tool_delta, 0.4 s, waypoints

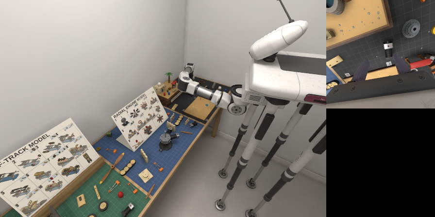R 213 874 1306, 0 100 -2, 67 1 75, 66. Base. Camera 965, -2 65 76, 100 3 0

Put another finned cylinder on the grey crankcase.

R510527501499501512500 B500500500
